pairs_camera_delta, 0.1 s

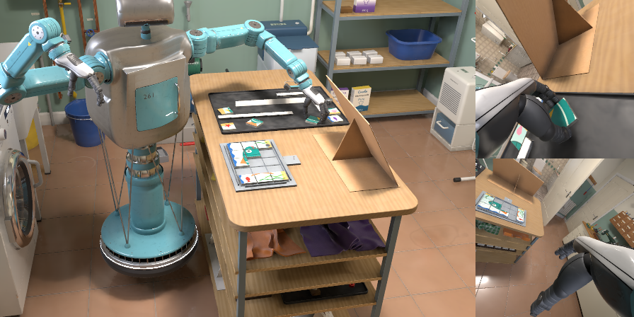R -466 -189 1629, -2 86 52, 90 24 -36, 96, tips 15 -12 123, 21 106 124, 4 106 125. L 329 -175 2294, -1 86 51, -86 -27 44, 55, tips 15 -12 124, 24 -82 126, 7 -81 125. Base. Camera 1050, 2 -86 -52

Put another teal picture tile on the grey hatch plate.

R: position x=+0 y=+0 z=+0 | L: position x=+0 y=+5 z=+3 rotation rx=+0.0 ry=+0.0 rz=+0.0 grip=-18 thumb thumb_x=+0 thumb_y=-3 thumb_z=+0 index index_x=+0 index_y=+5 index_z=+0 middle middle_x=+0 middle_y=+5 middle_z=+0 | base forward=+0 left=+0 turn_left=+0.0
